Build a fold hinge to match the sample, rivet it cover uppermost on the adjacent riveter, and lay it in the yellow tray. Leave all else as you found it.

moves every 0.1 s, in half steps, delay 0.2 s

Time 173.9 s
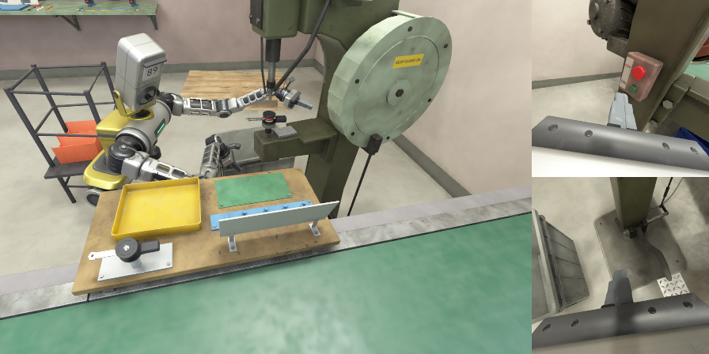C541 R473727526554583511519500402000e441686448 L559652561589520460459500409000e446674591

hold
hold
hold
hold
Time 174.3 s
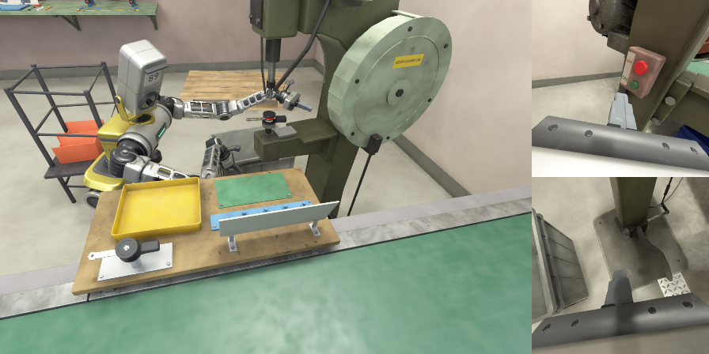C541 R473729526554583511519500402000e441689448 L559654562589520460459500409000e446676591

R498520487499500502500 L513504488498498499500
R498540470499498504500 L529506474499496497500
R497560454499498504500 L538508465499496496500
R498574446500498506500 L538506467498496495500
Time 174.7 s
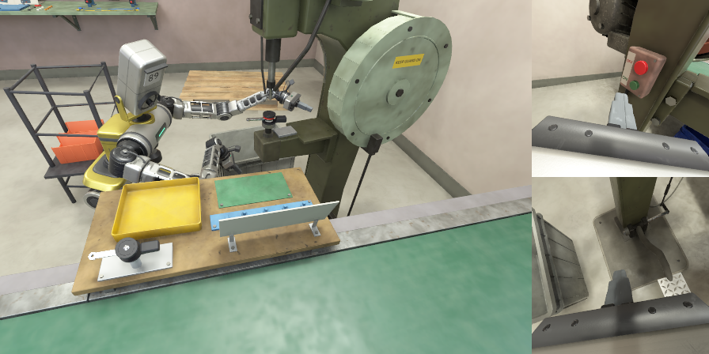C541 R473731525554584510519500402000e441690447 L560655561590520460460500409000e447676590

R498582442500498506500 L528506470
R497582439498498506500 L517502476
R495582438498498506500 L511502481500498500500
R497582437497498508500 L509502482
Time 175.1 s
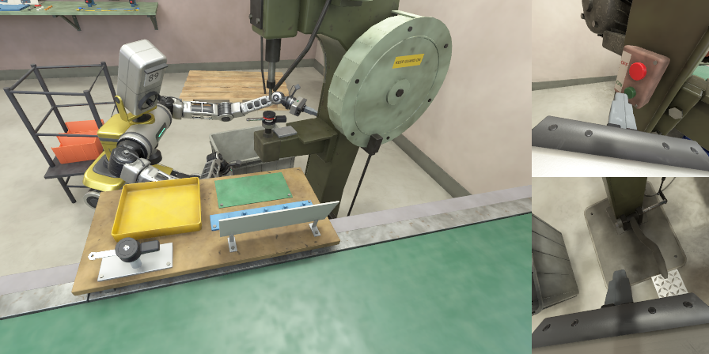C541 R473746513550586511521500402000e436696436 L568656553591517462462500408000e450672581

R497582437497498508500 L504502489
R497582439499498508500 L501500496
R497582439500498506500e474512465 L497498509
R497582437498498506500e477510470 L490490522
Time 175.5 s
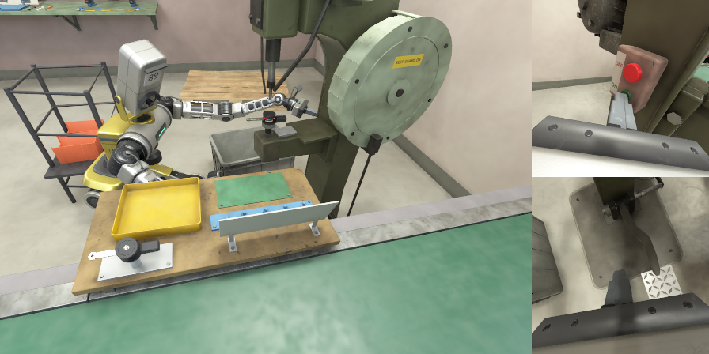C541 R472764500546588510522499403000e430701426 L569656551591517463463500407000e451671578

R495582437498498506500e477512477 L488468527
R497580439500498506500 L489452524
R497582439499498508500 L492454516
R495582438497498508500 L494468511
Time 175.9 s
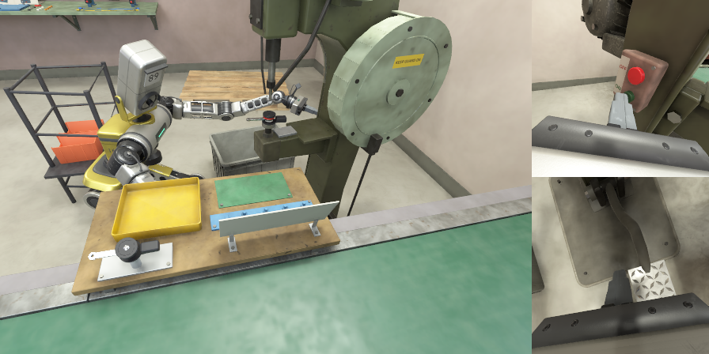C541 R471782486541591510524499403000e424703419 L568653554591517463462500407000e451671581

R490580439498498506500 L498484506
R484578439500500506500 L499494502
R478578439499500508500
R473574441498498506500e486514503
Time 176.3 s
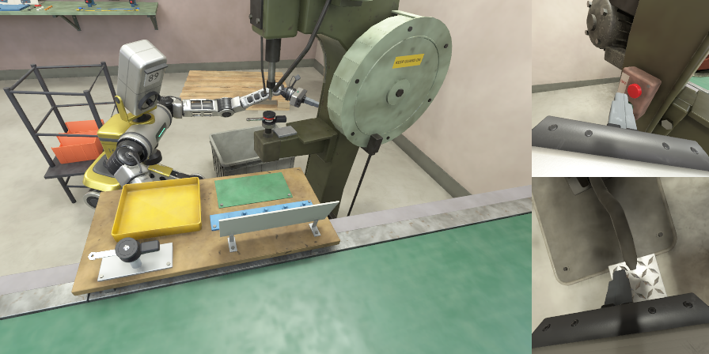C541 R469803471535593509525500403000e418708418 L566646557591517463462500407000e451666582

R473562452499498504500
R477550464499498504500
R483544481
R494542493
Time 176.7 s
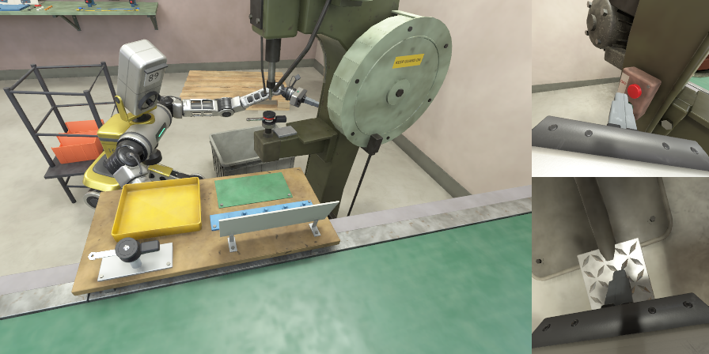C541 R463818459531595509526500404000e415712419 L566646557591517463462500407000e451666582

R498542499
R498548499
R498552499
R498552499
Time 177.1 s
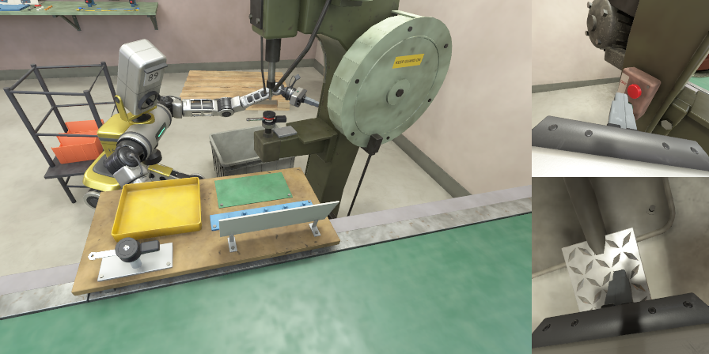C541 R462825457530595509527500404000e414715423 L566645557591517463462500407000e451666582

R498550499
R498544499
R498530499
R498518499
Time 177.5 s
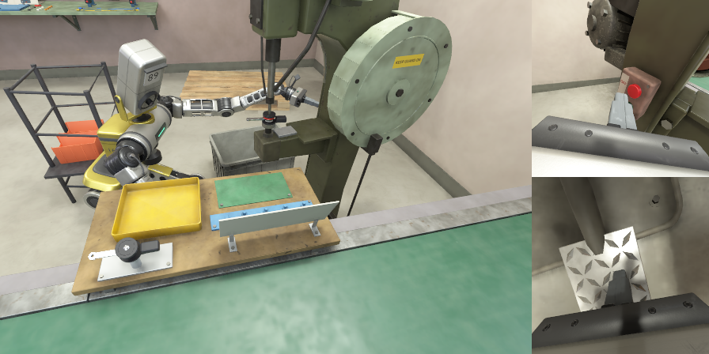C541 R462833457530595509527500404000e414720433 L566645557591517463462500407000e451667582

R498514499
hold
hold
hold
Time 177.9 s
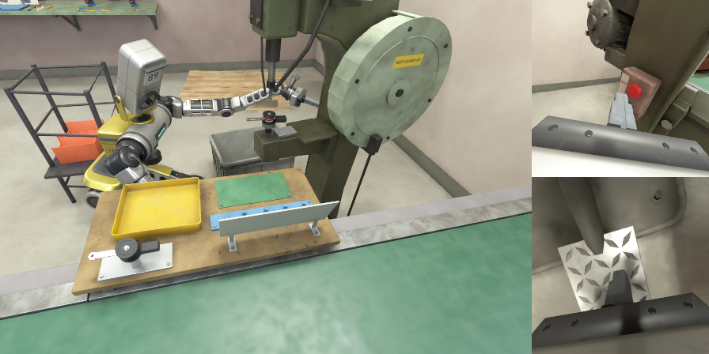C541 R462836457530595509527501404000e413721437 L566645557591517463462500407000e451667582

hold
hold
L503502497
hold
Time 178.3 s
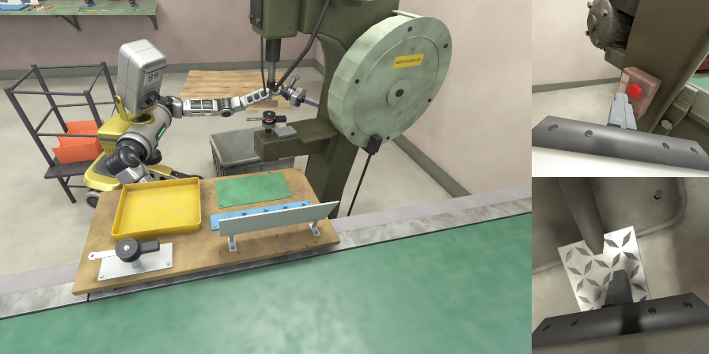C541 R462836457529595509527501404000e413721438 L566645557591517463462500407000e451667582

hold
hold
hold
R497490501
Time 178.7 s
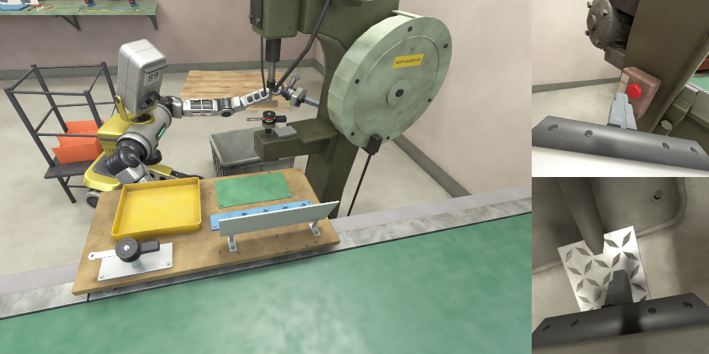C541 R462836457529595509527501404000e414721438 L566646557591517463462500407000e451666582

R499466502e514474443
R502452501e514468439
R503448503 L503502497
R509444510 L507502488
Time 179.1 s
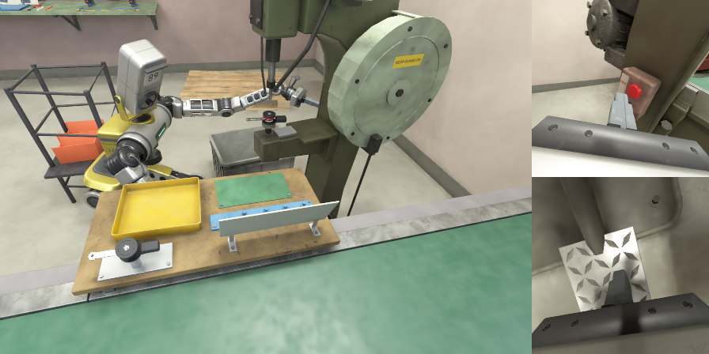C541 R462831457530595508527500404000e415717429 L566645557591517463462500407000e451666582

R513442522 L512502479
R525436543 L513500477
R535424555500502500500 L509498480
R535422562e539466510 L509500482
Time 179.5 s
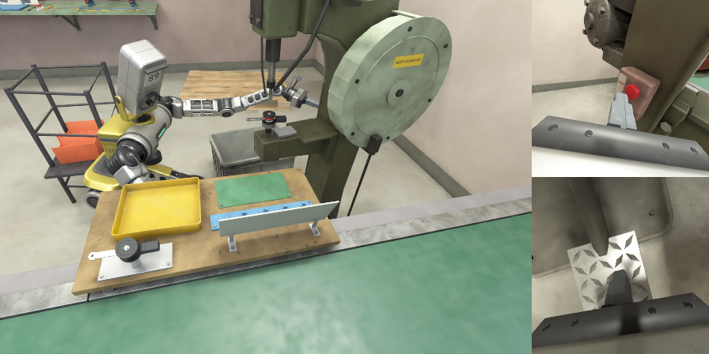C541 R463818460530595508527500404000e417710419 L568646554591517463462500407000e452665580

R532420563 L508500484
R531420562 L504500489
R530422564 L501500496501500498510
R528422563 L490500511501500498507
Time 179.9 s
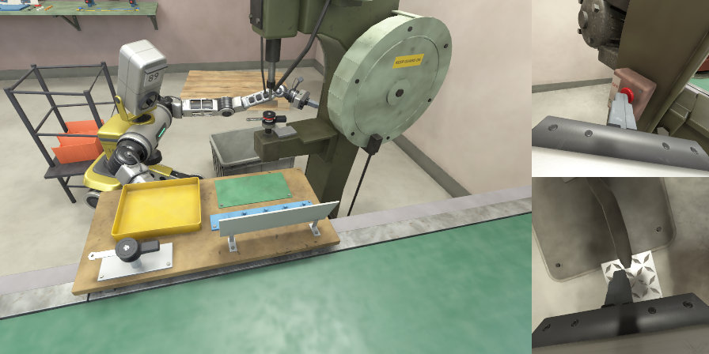C541 R471800472530595508526500403000e425703420 L569646551591517463463500407000e452662576

R526420563 L471498521500504500515
R529420562e535464532 L447494545
R528420563499500502500 L426492556500500500537
R528420563 L415490558
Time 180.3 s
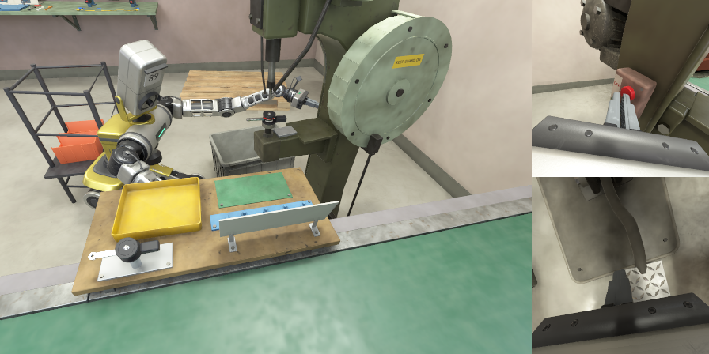C541 R477783486530595508526500403000e431698425 L567645553591517463462500407006e451666580

R526420563 L415488558500500500519e455542575
R526420563 L417488557e454532566
R528420563 L421490552499502502508
R528420563 L437490543
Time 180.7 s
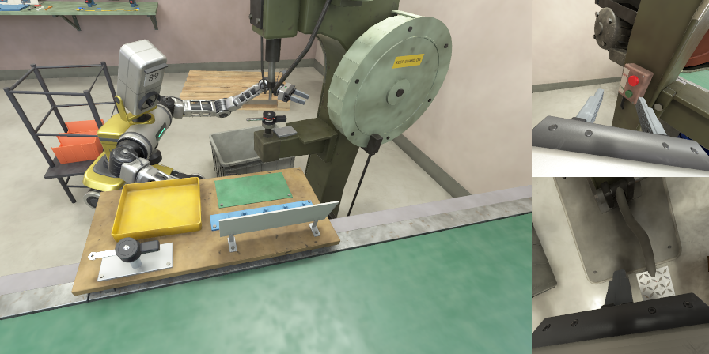C541 R483765500529595508526500403000e439690434 L550643566592516463463500407062e443677598

R527422561 L459494530500500500500
R527424559500502500500 L480498514
R524428556 L494500504
R518444545
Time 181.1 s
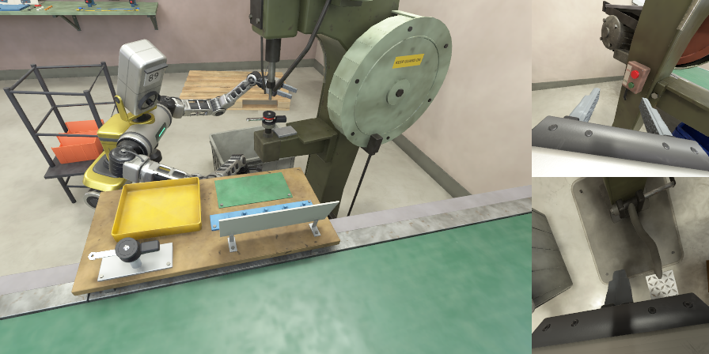C541 R489747514529595508526500403000e443682445 L536641575591517463462500407070e434680609

R512462530
R507482515
R502496505
hold
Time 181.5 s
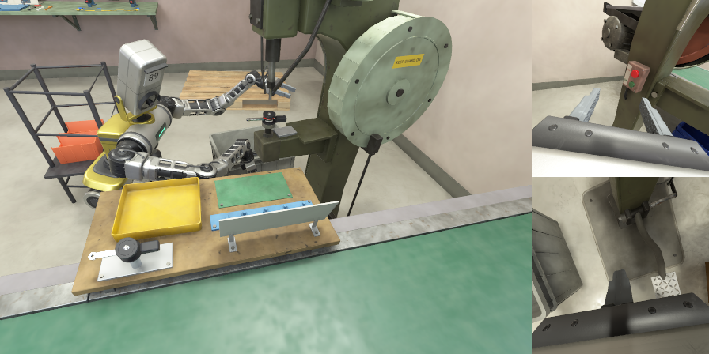C541 R493734524529595507525500403000e445676456 L535641576591517463462500407070e434680610

hold
hold
hold
L497500501
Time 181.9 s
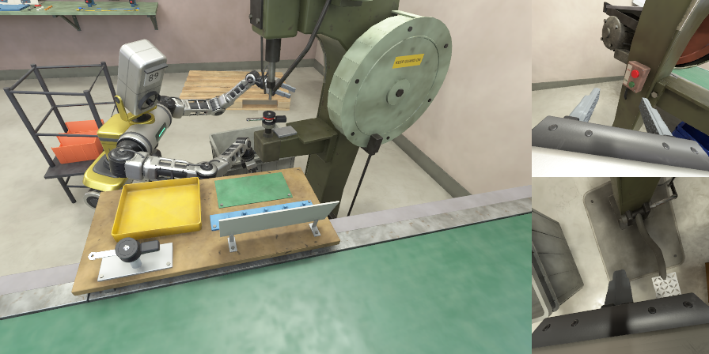C541 R493734525529595508525500403000e445675456 L535641576591517463462500407070e434680610

hold
L499500502
hold
hold
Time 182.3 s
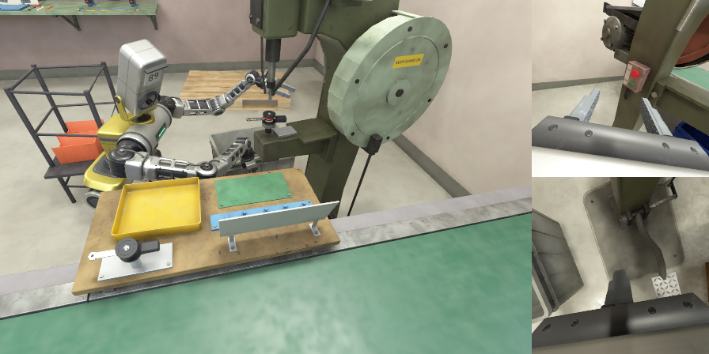C541 R494734525529595508525500403000e445675456 L535641576591517463462500407070e433680610

hold
R500498500
R500492500e500490500 L500492500e500492500
R500476500e500474500 L500478500e500478500
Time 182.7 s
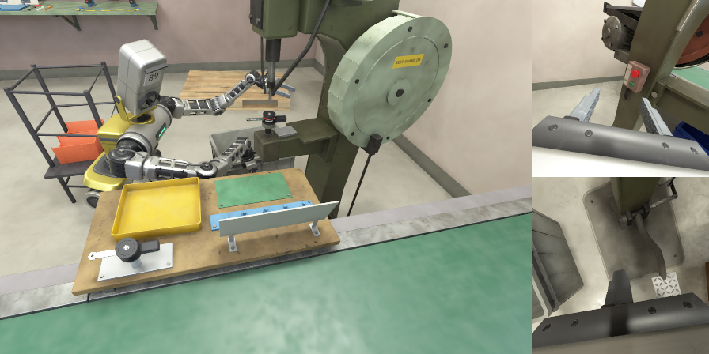C541 R494734525529595508525500403000e445675456 L535641576591517463462500407070e433680610

R500462500e500460500 L500460500e500462500
R500452500e500454500 L500450500e503454499
R500446500e501452498 L498446499e504450499
R500454500e501456498 L500454500e503456499
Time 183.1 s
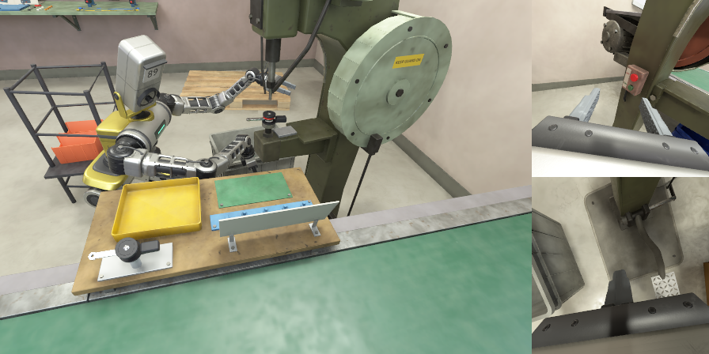C541 R493729525529595508525500403000e445670456 L535636576591517463462500407070e434675610

R500460500e500460500 L500462500e500460500
R500466500e499462502 L500468500e497464501
R500476500e499468502 L500476500e495470502
R500492500
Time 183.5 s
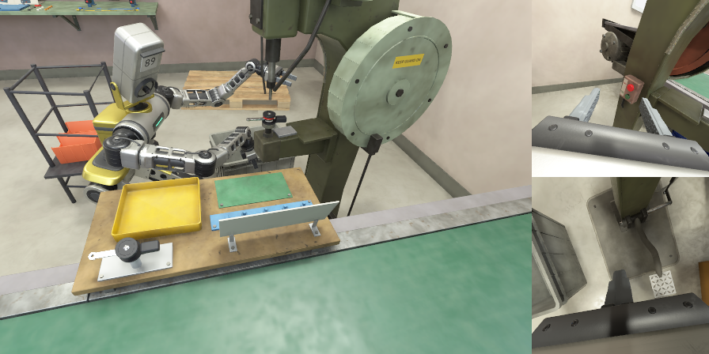C541 R494718525529595508525500403000e446660456 L535625576591517463462500407070e434665610

hold
hold
hold
L500498500
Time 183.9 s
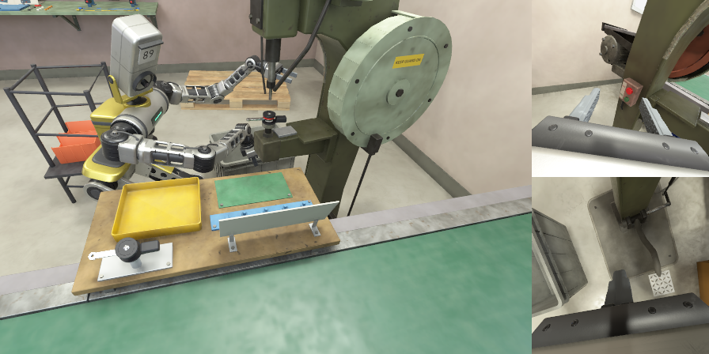C541 R493715524529595507525500403000e445656456 L535622576591517463462500407070e433662610

hold
R499490497500500500510
R498468493501500496508
R498442487503500492505
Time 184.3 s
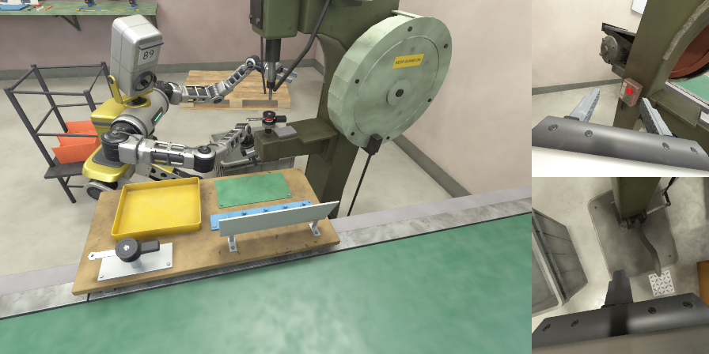C541 R494715525529595508525500403000e445656456 L535622576591517463462500407070e433662610

R496420482502498488500
R496404477504498484513
R494398476505500485500
R494396476505500487510
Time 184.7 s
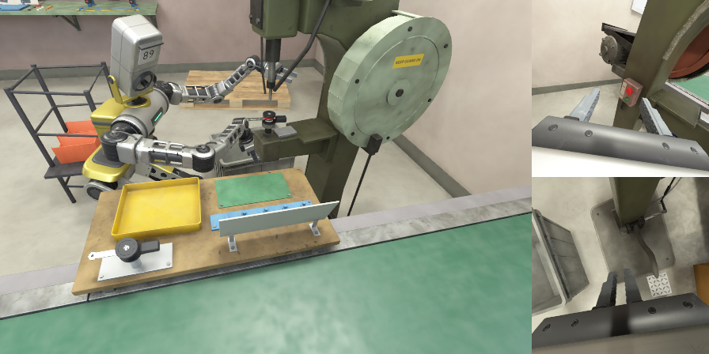C541 R493703522534594509526500403015e446651450 L535622576591517463462500407070e433662610

R496396477503500486500
R496396477504500484509
R494398476504500484500
R494398475504500484511
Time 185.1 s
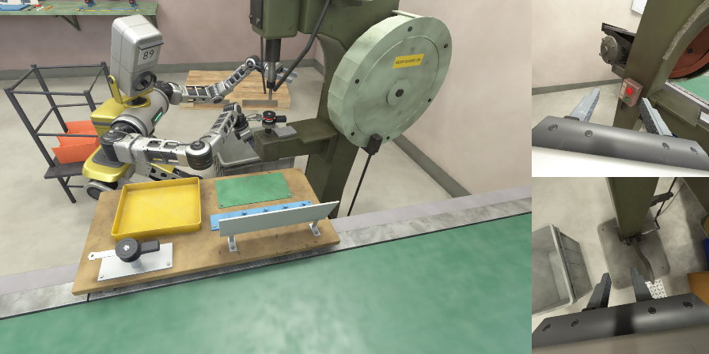C541 R492680517545588512526500403034e446640441 L535622576591517463462500407070e433662610

R494396475504500484500
R494396475504500484510
R494396475504500482500
R495396473504500482500
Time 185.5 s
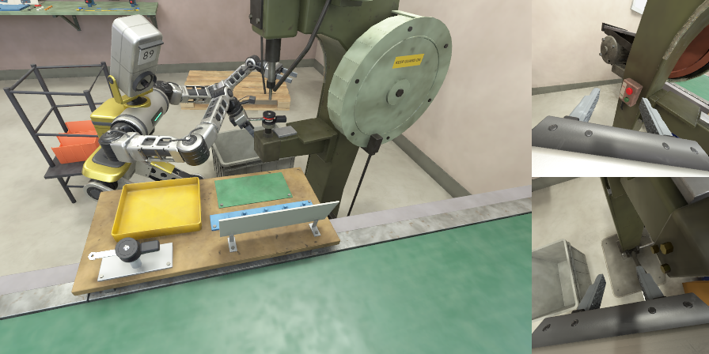C541 R490657511556582515526500403054e444630435 L535622576591517463462500407070e433662610

R493396472504502482500
R495402462504504482500
R503412446504506482500
R515428429505506481500
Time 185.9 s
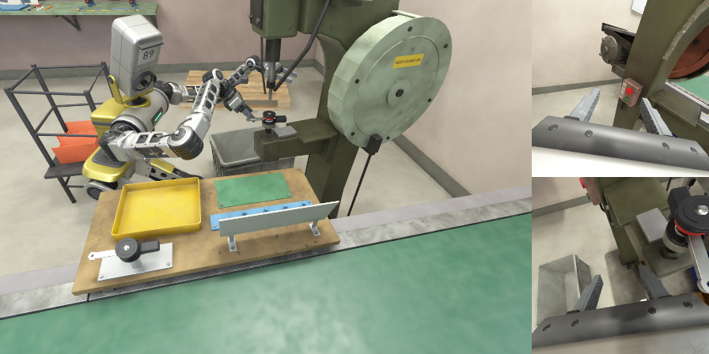C541 R489634505566573517526500403064e440620429 L535622576591517463462500407070e433662610

R526450418506506479500
R529468421505506481500
R524482441503504486500
R517490464501502492500
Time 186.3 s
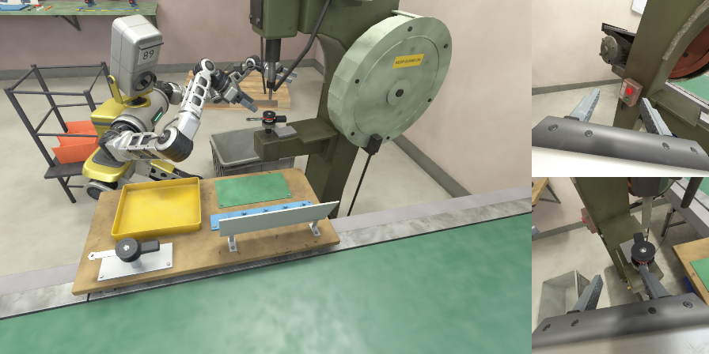C541 R491618490577561517521500402064e434617419 L535622576591517463462500407070e433662610

R509498482
hold
R500500500
hold
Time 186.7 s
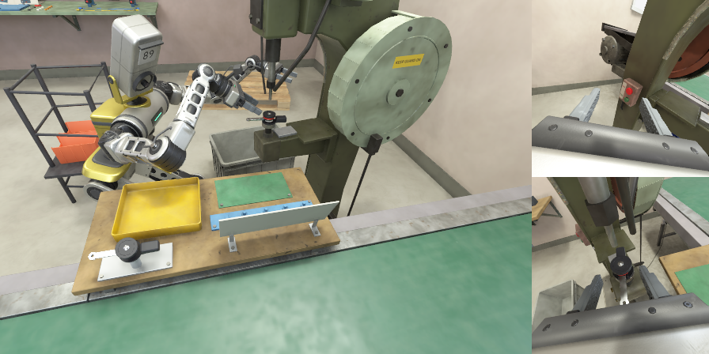C541 R495615481582556516520500402064e431620412 L535622576591517463462500407070e433662610

hold
R514510503501500498500
R530522505
R538528507500502500500
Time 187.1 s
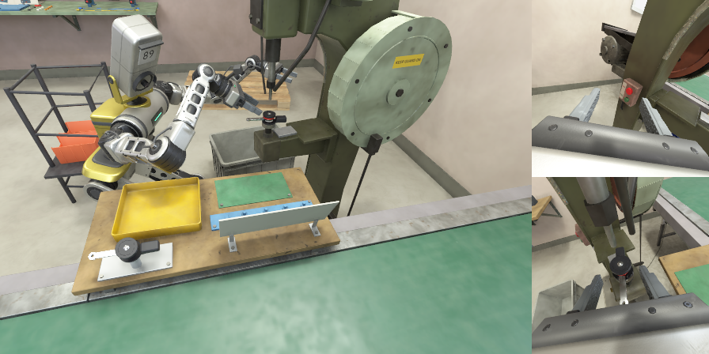C541 R495615481582556516519500402064e431620412 L535622576591517463462500407070e433662610

R537526509
R533524508
R528518504501500498500
R516510504
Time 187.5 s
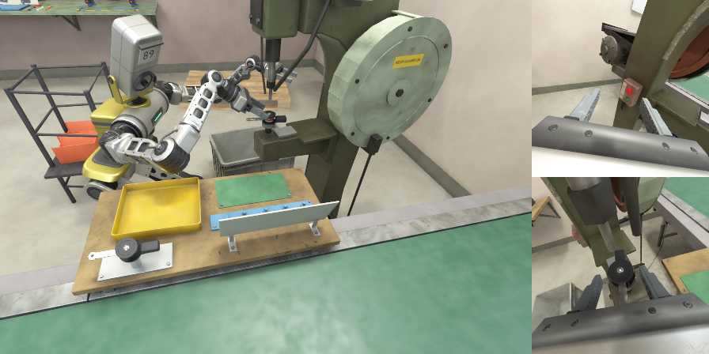C541 R503621482582555516519500402064e434623414 L535622576591517463462500407070e433662610

hold
R500500500
R500500500500500500471
hold
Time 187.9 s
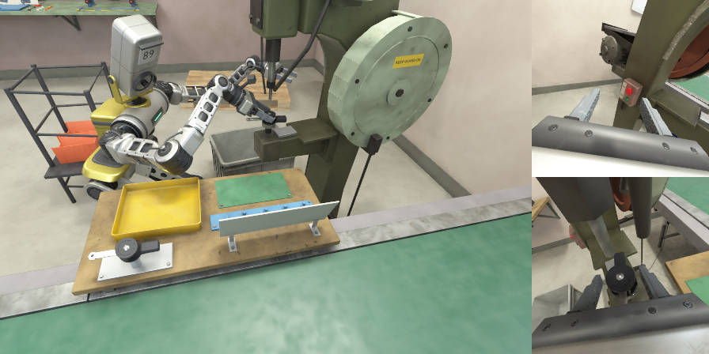C541 R507623483582555516519500402064e435624415 L535622576591517463462500407070e433662610

hold
hold
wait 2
R500492500
R498482499
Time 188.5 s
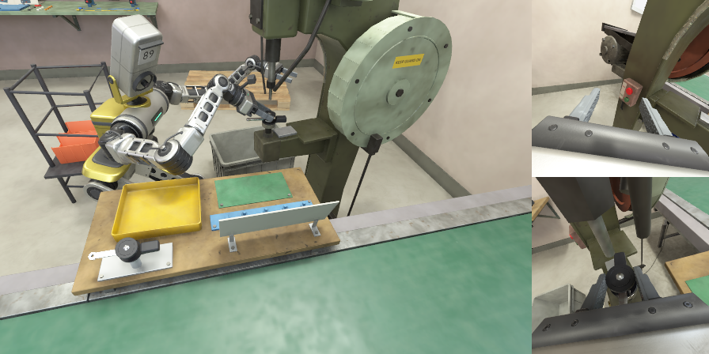C541 R507623483582555516519500402046e435624415 L535622576591517463462500407070e433662610

R490474492
R477474481
R455482465
R436492447
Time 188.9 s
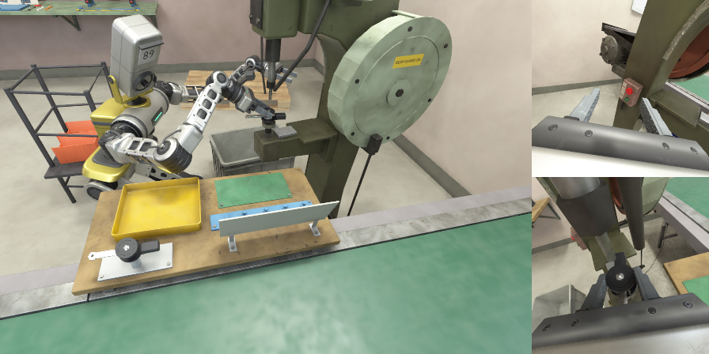C541 R505619482582555516519500402046e434623415 L535622576591517463462500407070e433662610

R430496434e448504432
R433498427499500502500
R438496420
R444496416
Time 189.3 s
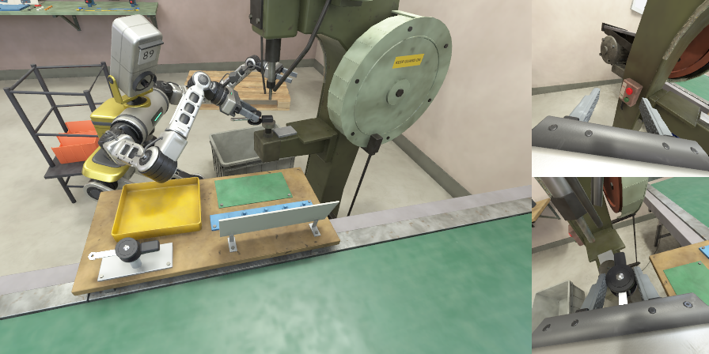C541 R492617470583554516519500402046e426623404 L535622576591517463462500407070e433662610

R447496412
R449496413
R446500414
R445502416
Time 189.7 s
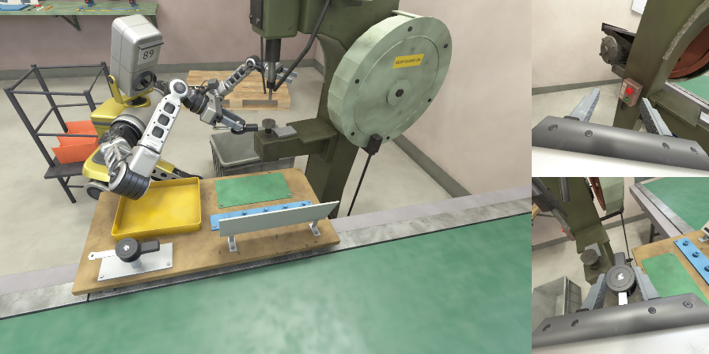C541 R479617451582555516519500402046e411627390 L535622576591517463462500407070e433662610

R443508417
R441514421500502500500
R439522422
R438528424499502502500
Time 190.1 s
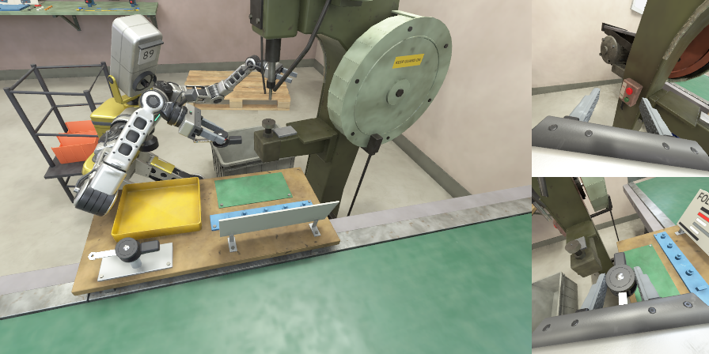C541 R466618433582555516519500402046e391633381 L535622576591517463462500407070e433662610

R437532428
R437536432500502500500e374530512
R437542434500504500500e380536524 Le501502498
R436544436e390540534
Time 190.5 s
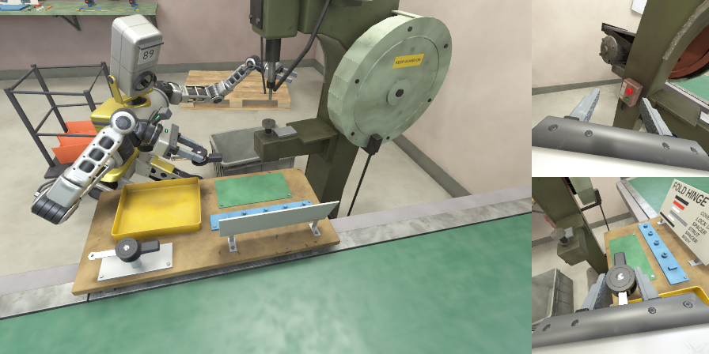C541 R453624417582555515517500402046e364639378 L535622576591517463462500407070e433661610

R437544441500502500500
R443544447
R456534458499502502500
R470522470
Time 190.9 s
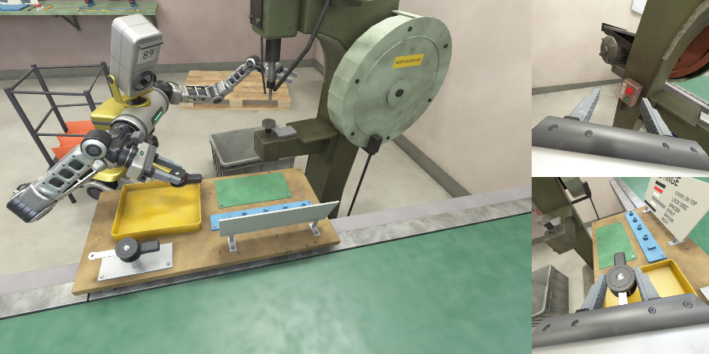C541 R439634403583554513516500401046e340647385 L535622576591517463462500407070e433662610

R486512486500502500500
R495504496
hold
hold
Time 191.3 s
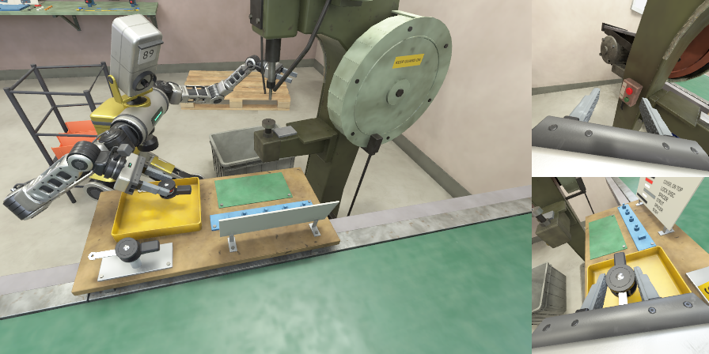C541 R433638398583555512515500401046e331652391 L535622576591517463462500407070e433662610

hold
R497522501
R495544502
R494546500
R494538500499502502500e486516516
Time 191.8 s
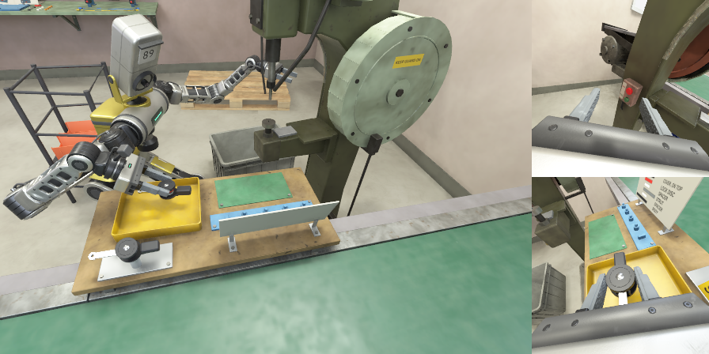C541 R433640398583555512515500401046e329653392 L535622576591517463462500407070e433662610

R496530501e487514512
R499522502500500500500
R500512500
R501504498500500500517
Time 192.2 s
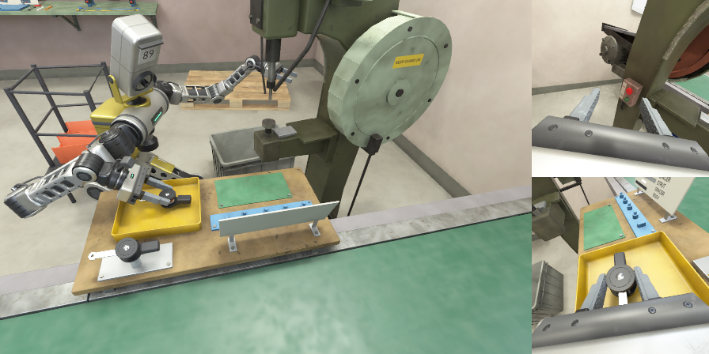C541 R432649398583555511514500401046e325656396 L535622576591517463462500407070e433662610

R500502500
hold
hold
hold
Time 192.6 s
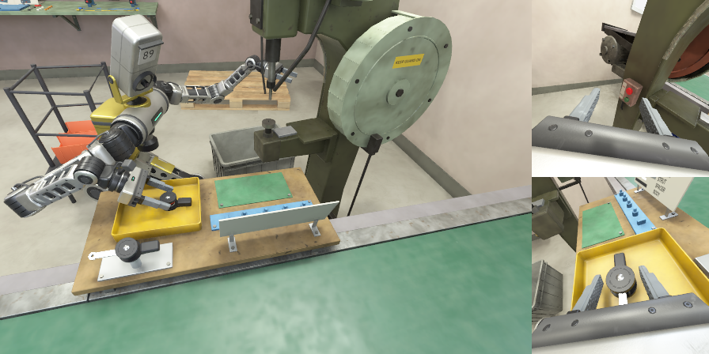C541 R432651398583555511514500401063e324656397 L535622576591517463462500407070e434662610

hold
R500482500
R498460499500500500505
R496440499
R492428499500500500513
R489424500e534482472
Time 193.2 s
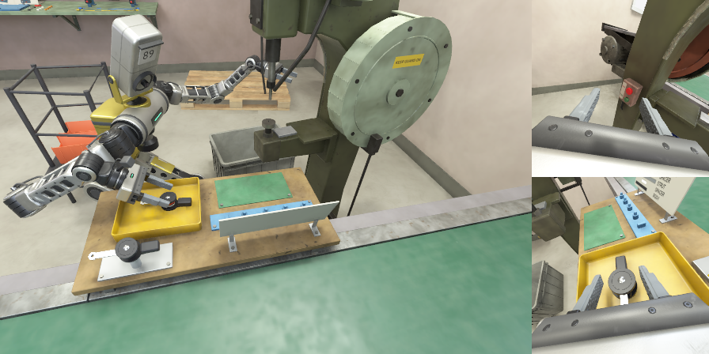C541 R432647398583555511514500401063e326655396 L535622576591517463462500407070e434662610

R487430500501500498503
R490446498
R494464500
R498482499
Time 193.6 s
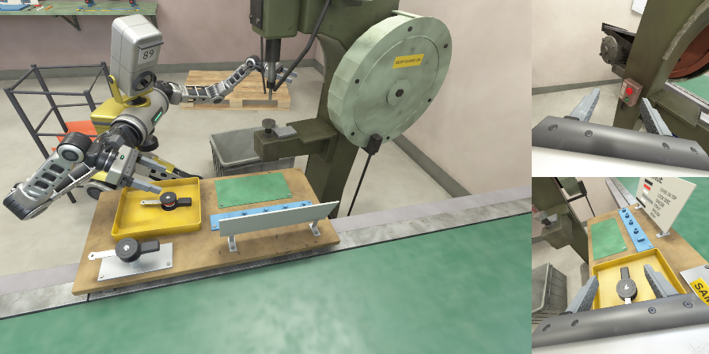C541 R429631398583555511514500401079e332651390 L535622576591517463462500407070e433662610

R500494500
hold
hold
hold
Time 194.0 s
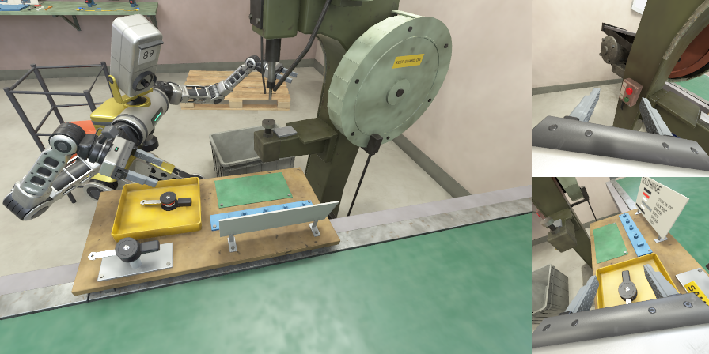C541 R428626398583555511514500401079e334649388 L535622576591517463462500407070e433662610

hold
hold
hold
hold
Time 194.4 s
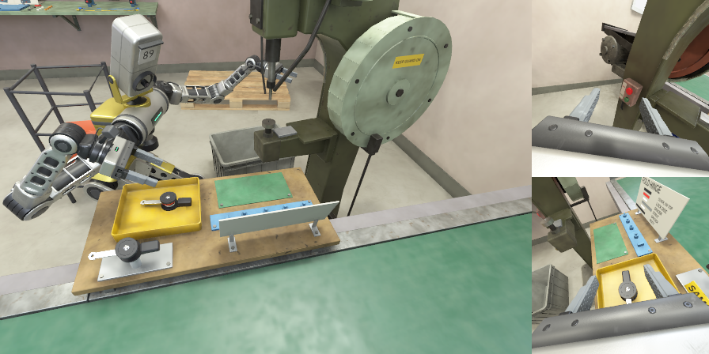C541 R428626398583555511514500401079e334649388 L535622576591517463462500407070e433662610

hold
hold
hold
hold
